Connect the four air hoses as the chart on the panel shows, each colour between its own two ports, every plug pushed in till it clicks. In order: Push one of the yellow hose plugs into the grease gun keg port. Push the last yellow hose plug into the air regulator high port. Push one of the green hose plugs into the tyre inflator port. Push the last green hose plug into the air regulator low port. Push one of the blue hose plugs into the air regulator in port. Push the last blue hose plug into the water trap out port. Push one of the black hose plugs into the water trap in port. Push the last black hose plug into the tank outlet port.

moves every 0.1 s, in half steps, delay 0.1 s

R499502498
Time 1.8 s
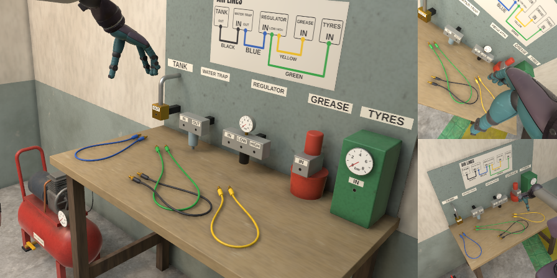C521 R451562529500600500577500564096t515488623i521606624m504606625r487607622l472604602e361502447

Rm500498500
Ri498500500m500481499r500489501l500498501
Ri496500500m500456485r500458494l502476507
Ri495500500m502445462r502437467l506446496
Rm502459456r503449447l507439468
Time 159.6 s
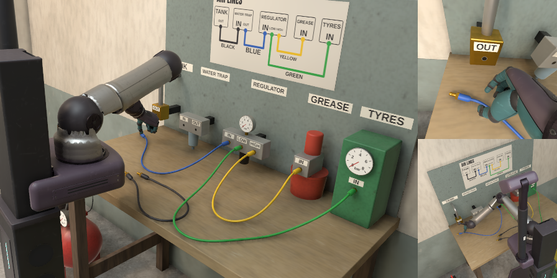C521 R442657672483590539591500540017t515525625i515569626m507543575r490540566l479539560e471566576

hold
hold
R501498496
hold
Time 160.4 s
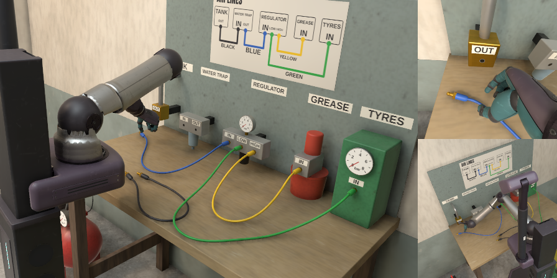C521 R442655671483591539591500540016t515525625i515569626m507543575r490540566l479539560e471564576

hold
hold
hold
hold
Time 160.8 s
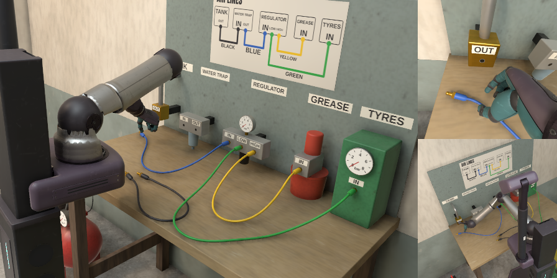C521 R442655671483591539591500540016t515525625i515569626m507543575r490540566l479539560e471564576

hold
hold
hold
hold
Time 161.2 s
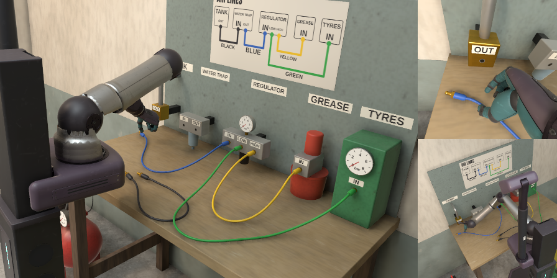C521 R442655671483591539591500540016t515525625i515569626m507543575r490540566l479539560e471564576

hold
R493504513500500498500
R485512527503498497500
R478520540505498497500
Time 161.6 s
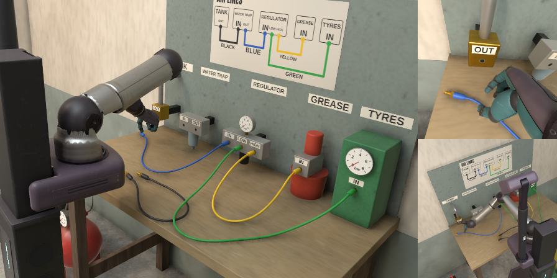C521 R442655671483591539591500540016t515525625i515569626m507543575r490540566l479539560e471565576

R474522547507496496500e471542532
R474524547507496496500
R474524547507496496500
R478522540
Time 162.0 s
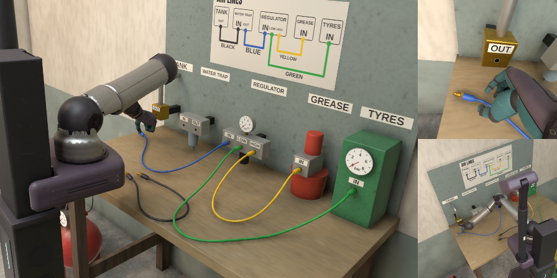C521 R439659679484590541591497542016t515525625i515569626m507543575r490540566l479539560e466570581

R483522533
R490522524502500499500
R496520517
R497518512
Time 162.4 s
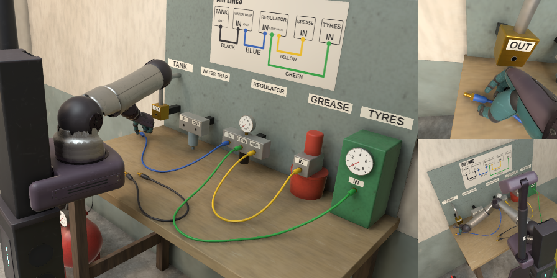C521 R436663685484589542590495543016t515525625i515569626m507543575r490540566l479539560e462575585

R499514510
R499510504
hold
R498504500
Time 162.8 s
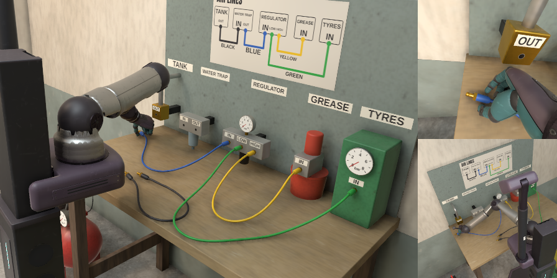C521 R435665687485589543590495543016t515525625i515569626m507543575r490540566l479539560e460578586

hold
hold
Rt500505500i500493500
hold
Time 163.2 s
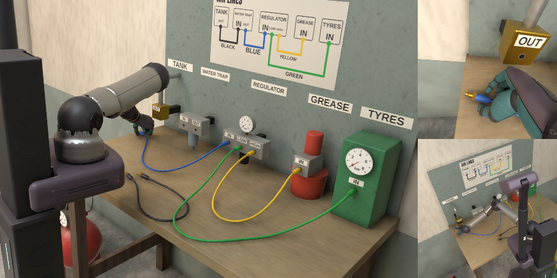C521 R435665687485589543590495543016t515525624i515569626m507543575r490540566l479539560e460578586

R499504498t500505500i501492500
Rt499505500i501492500
Rt499505500i501493500
Rt499506499i501492499
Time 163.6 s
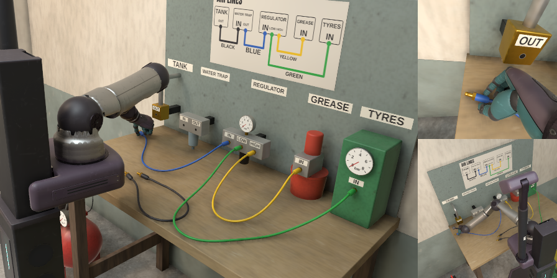C521 R435665687484589543590495543008t516529625i516560626m507543575r490540566l479539560e460578586

Rt499503499i500496499
Rt500511497i502489496m500500498r500500499l500500499
Rt501520493i504482492m500500497r500500497l500500497
Rt501526491i504477490m500500497l501500497
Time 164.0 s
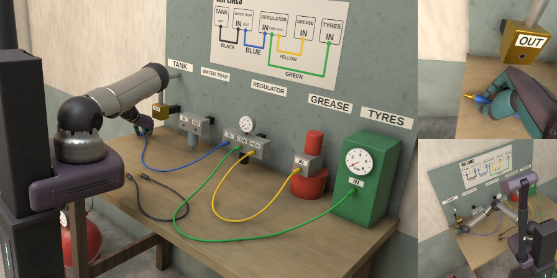C521 R435665687484589543590495543006t516529625i516556626m506543574r490540566l479539560e460578586

Rm500500497r500500497
Rt501524491m500500497r500500497l501501498
Rt502524491m500500497l501501498
Rm500500497r500500497l500500498
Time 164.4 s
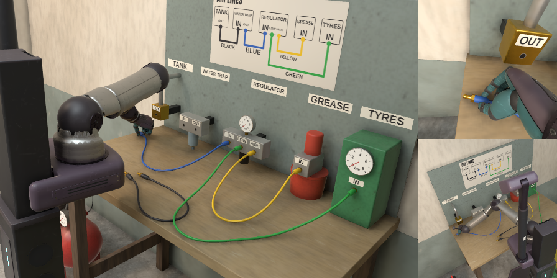C521 R435666687484589543590495543004t516530625i518555626m507543570r490540562l479540556e460578586

Rm500500497l500500498
Rm500500497r500501497l500500498
hold
Rm500500497r500501498l500501498
hold
Rt502518494i501483492
R501500496t500506499i500494498m500500501l500499501
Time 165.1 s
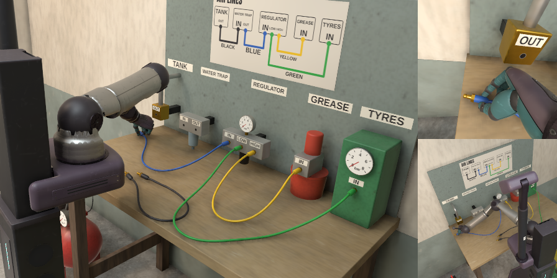C521 R435666687485589543590495543004t516531624i518555626m507544564r490541557l478541552e460578586

R500498498500498500500t500499500i501501500m500500502r500500501
R495498505498492501500t500497500i501503500
R489498512495486503500t500495500i501505500
R485500519493480504500t499493499i499511499m500501503r500499504l501500503
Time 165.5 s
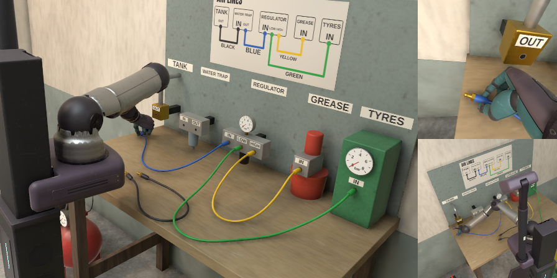C521 R435666688484589542590495544007t516529625i517557626m507544565r490541558l478540553e460578586

R484500521491478504500t499493500m500500504r500499504l501499504
R490500516t498495500i498505500m500500506l500500502
Rm500500505r500500502l500500502
R496500501m500499503r500500502l500500502
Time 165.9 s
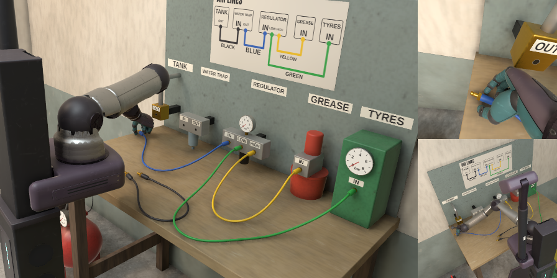C521 R433666691478591536585499553018t516523624i516567625m507544570r490540562l479539556e460579586

Rm500500502
Rt500502500i500497499m500500502r500500503l500500502
Rt501509499i501490498m500501500r500500501l501500500
R499500498500500500500t502516497i502484496m500500497r500501498l501501498
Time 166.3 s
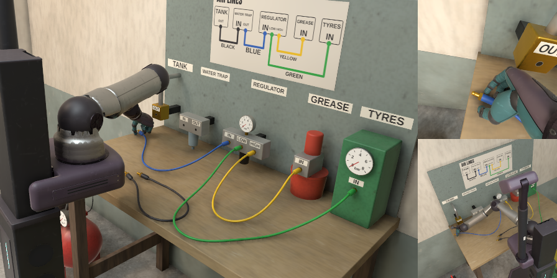C521 R432666691477591536584500554017t515523624i515566625m507543573r490540564l478539558e460579586

Rt502518495i503484494r500500497
Rt500497501i499509501m499500502r500500502l500500502
Rt499499501i499502501
Rt500503499i500495499m500500499r499500500l500499500
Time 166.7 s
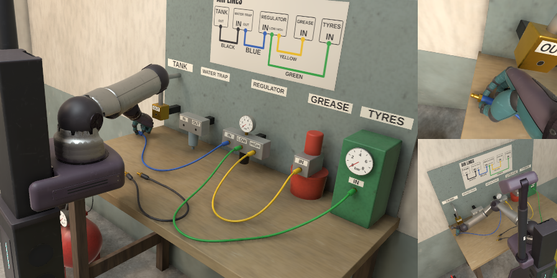C521 R432666691477591535584500554005t516531623i517559623m506543571r490540563l479540557e460579586

Rt500507499i501490498r500500497l500500497
Rt500507498i501492498r500500497l501500497
Ri501494499m500500497r500500497l501501497
Rt500508498i501493498m500500497r500500497
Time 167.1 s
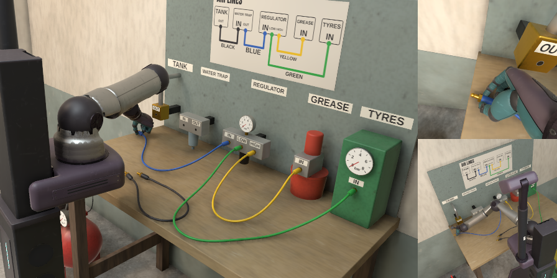C521 R432666691477591535584500554005t516531623i516558624m507543571r490540563l479539556e460579586

Rm500500497l500500498
Ri501492498m500500497r500500497l500500498
hold
Rm500500497r500501497l500501498
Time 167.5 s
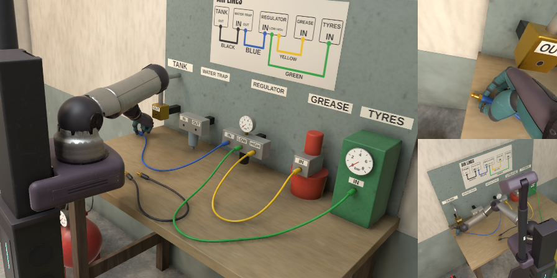C521 R432666691477591535584500554004t516531623i516558625m507544567r490540559l479540553e460579586

hold
hold
Rm500501498r499501499l500501499
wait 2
R499486496r500502499
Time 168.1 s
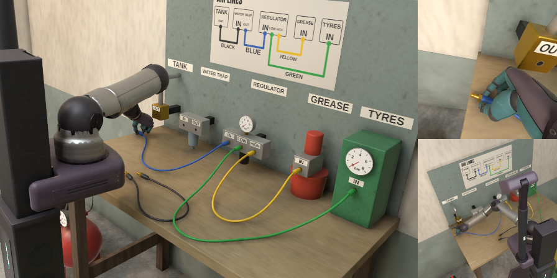C521 R432666691477591535584500554005t516531623i516558625m507545563r490542556l478542551e460579586

R498472491
R496456476500508500500t500509498i501491497
R490444456500516500500
R491440430498526500500
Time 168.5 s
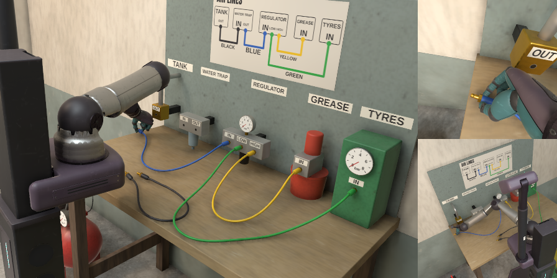C521 R432662689478591536585500553005t515531624i516558625m507545563r490543556l478542551e460577586

R497438406498534500500t502510498i502490497e517438475
R512446381496548499500t502513497i502488496
R525454362496562499500t502515496i502486495
R536460348494572499500t502517494i503484493
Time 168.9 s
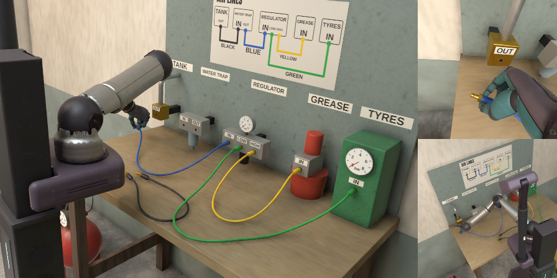C521 R432653675486591539594500535004t516532624i516558625m507545563r490543556l478542551e463567582

R544466344494578499500t502519493i503481492
R555468347494580499500t502521492i504480491
R567470352494580499500i504480491e524468469
R579470359492580500500e535474461
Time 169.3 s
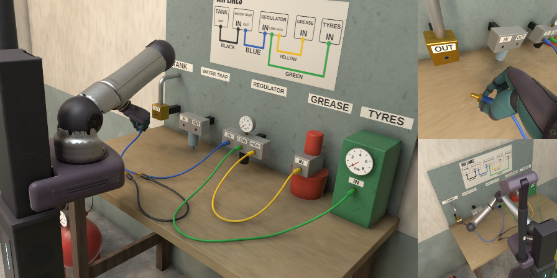C521 R442647648504592539599501488003t515533624i523557625m507545563r490543556l478542551e466557576

R594470367492578500500t504519493i497479490e545474452
R606470376494574500500e552474443
R615468389496568501500t509519493e554474435
R613474411496560501500t509520492i500480491
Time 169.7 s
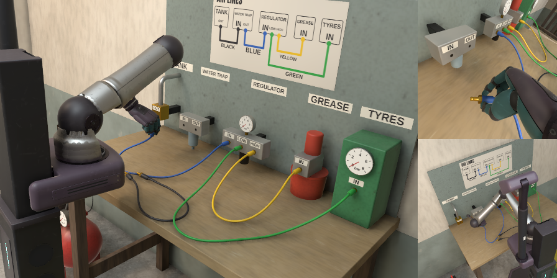C521 R456643631517593533589500454003t513532624i518556625m507545563r490543556l478542551e472553570

R608478439496548501500i502481492
R596486473498532501500
R582492500t504514496i492485494
R569498522t505507498i492491496
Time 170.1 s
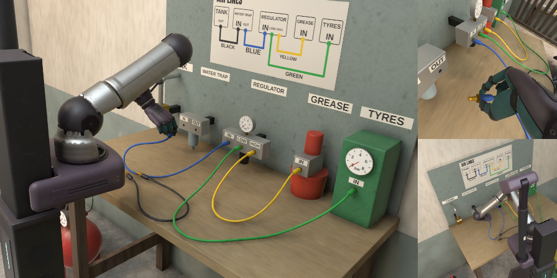C521 R473640622523594526575500434002t516534623i525556625m507545563r490543556l478542551e479550561

R559502536
R551502542t502509498i500492497
R544502538i500493498
R529500526
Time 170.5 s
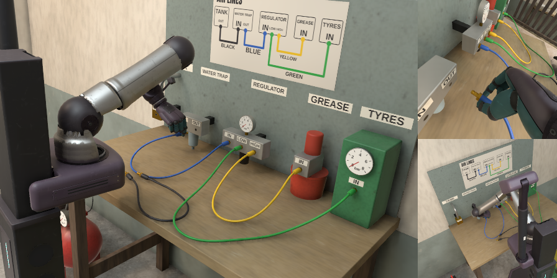C521 R482641628523594525574500432005t520531624i516557625m507545563r490543556l478542551e480552561

R515500514500500500500t498509497
hold
Ri502491497
hold
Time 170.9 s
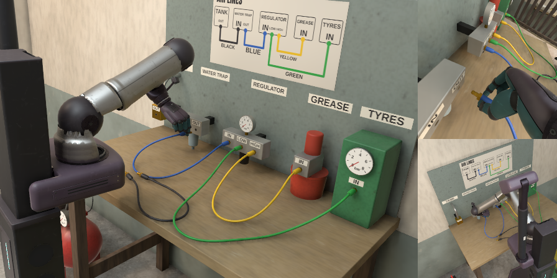C521 R485641631523594525573500432004t519533624i516559626m507545563r490543556l478542551e480554562

hold
R506496501502490499500
R511496505503480497500
R515494508505474497500
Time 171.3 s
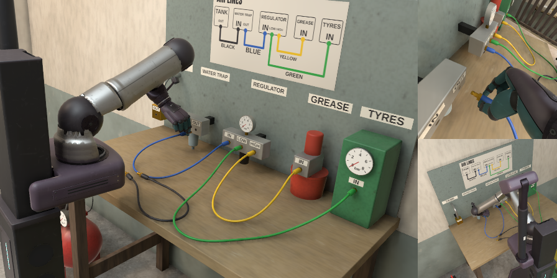C521 R485641631523594526575500434004t519532624i516558626m507545563r490543556l478542551e480554562

R513494507505472497500t498507498i501490496
R509496506
hold
R502498500
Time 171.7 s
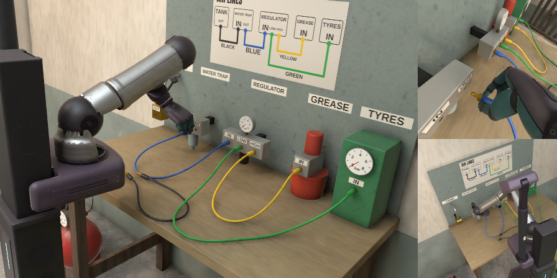C521 R487640633521593531583500444005t517531624i516557625m507545563r490543556l478542551e481552559

R500498498500498500500
Rt500509498i501492498
hold
R500498498
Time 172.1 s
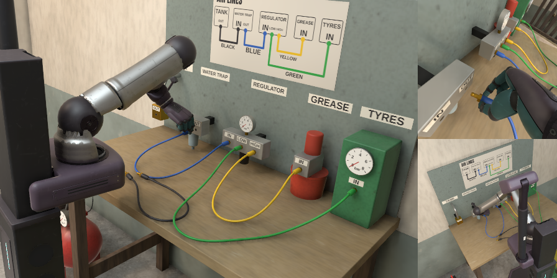C521 R487640633520593531584500445005t517531624i516558625m507545563r490543556l478542551e482552559

R508498500
R516498504
R519500505
R517500506e508512500
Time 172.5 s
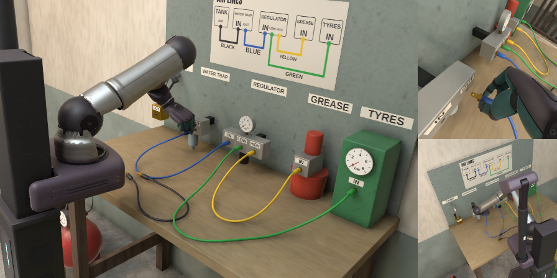C521 R489640633520593531584500445005t517532624i516558625m507545563r490543556l478542551e482552559

R515498508
R512498509
R512498511
R510498511
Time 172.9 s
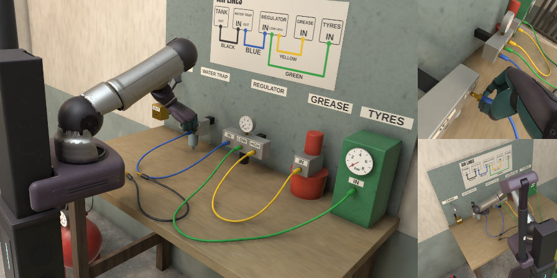C521 R491641635520593531584500445005t516532624i516558625m507545563r490543556l478542551e483553559

R507498506
hold
R504498501t501511497i502488496
Rt502513496i503486494
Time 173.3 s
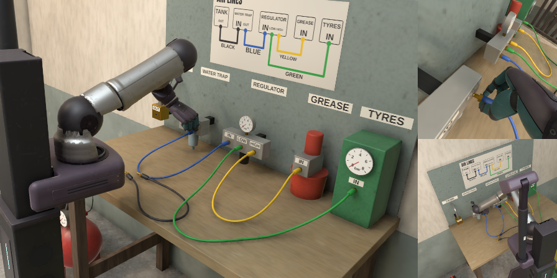C521 R492641636520593531584500445005t515532624i516558625m507545563r490543556l478542551e483554559

Rt503515495i503484493
Rt503518494i503482492
Rt504523491i504478490
R500498506t504528489i505474487
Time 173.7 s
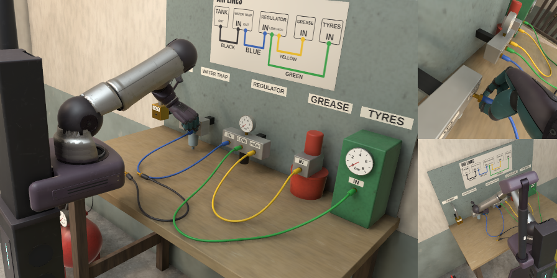C521 R492641636520593531584500445004t515532624i516557625m507545563r490543556l478542551e483554559

R500498515t505529488i506472486
R503498519
R505498520
R508500518
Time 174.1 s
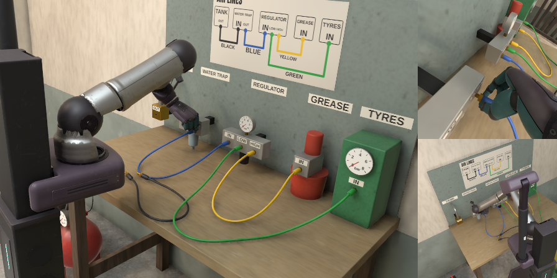C521 R492641638520593531584500445003t517533624i516557625m507545563r490543556l478542551e482555560

R508498517
R508500518
R509500521
R509500521t502528488
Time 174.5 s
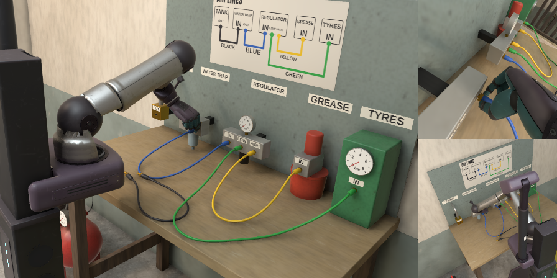C521 R493640639520593530583500445003t517533624i516558625m507545563r490543556l478542551e482556561

R508500518
R507500520
R509500521
hold
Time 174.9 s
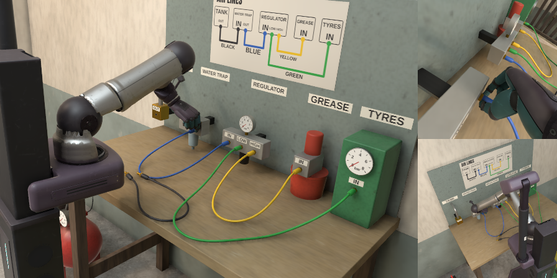C521 R493640640520593530583499444003t516534624i516558625m507545563r490543556l478542551e481556562

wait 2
R505500512
R503500505
R500500500
R497498495
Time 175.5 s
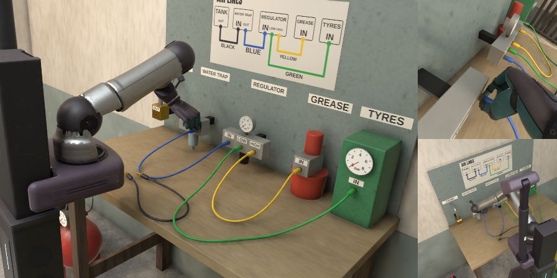C521 R493640640520593530583500444003t516534624i516558625m507545563r490543556l478542551e482556562

R498498493
R498498493
R498498493
hold
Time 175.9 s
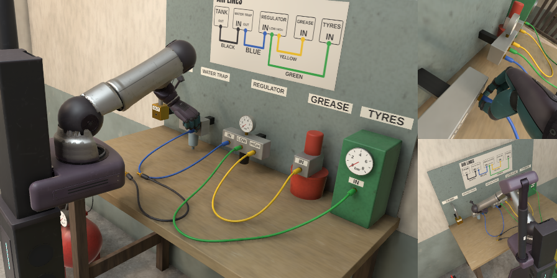C521 R493640639520593531584500445003t517533624i516557625m507545563r490543556l478542551e482555561

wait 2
Rt500515495i503485494
Rt499500500i500500501
Rt500498500i500502500
Rt500496500i499504500
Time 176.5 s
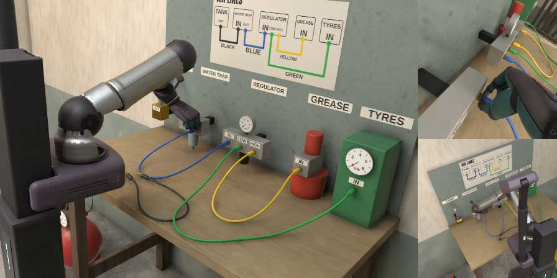C521 R493640639520593531584500445004t518532624i516558626m507545563r490543556l478542551e482555561

Rt499493500i499509499m500500502r500499502l500499501
Rt498492500i499509499m500497504r500496503l500500503
Rt497496500i499506500m500499507r500499505l500499503
Rt498500500m500500506r500499503l501498506
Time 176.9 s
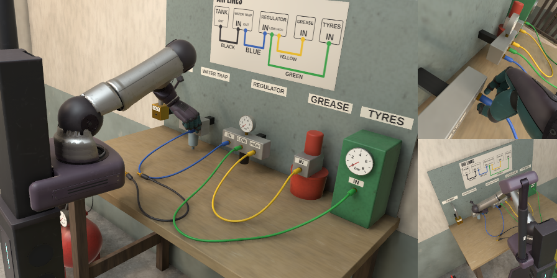C521 R493640639520593531584500445015t517525624i515566625m507544565r490542557l478541552e482555561

Rm500500506r500501505
Rm499500505r500499505l500500503
Rm499500502l500500502
Rm500501502r500500502
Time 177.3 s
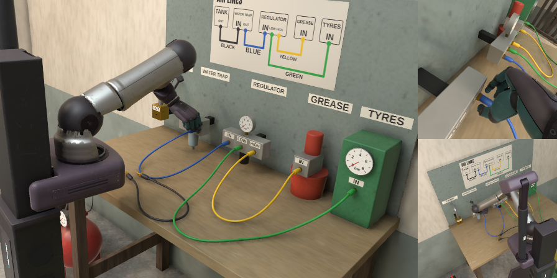C521 R493640639520593531584500445016t516525624i515569625m507543572r490541563l479539558e482555561

Rr500500501
Ri500499500r500500501
hold
R496486493
R488468482
R482450475
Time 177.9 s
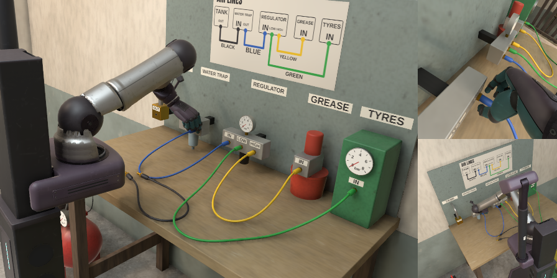C521 R493640639520593531584500445016t516525624i515568625m507543574r490540566l478539559e482554561

R479444470
R482450475
hold
R494484490
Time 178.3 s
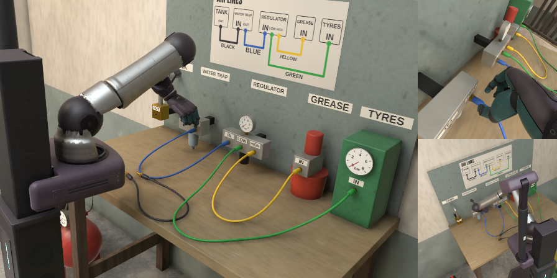C521 R490632635520593531584500445016t516525624i515568625m507543574r490540566l478539559e481548557

hold
hold
hold
hold
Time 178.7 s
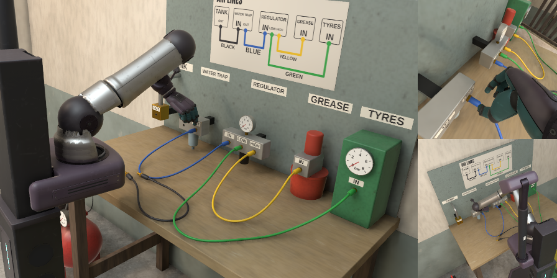C521 R489631634520593531584500445016t516525624i515568625m507543574r490540566l478539559e481547556

B498503500
B493511500
B485522500
B478533500
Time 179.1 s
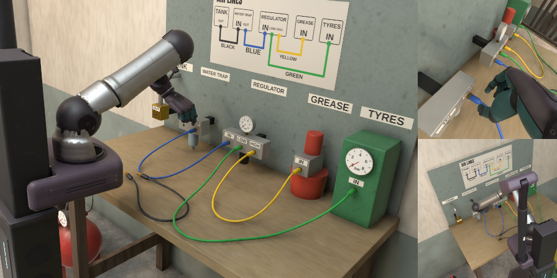C521 R485631635520593531584500445016t516525624i515568625m507543574r490540566l478539559e476547557

B472541500
B469547500
B467550500
B467550500
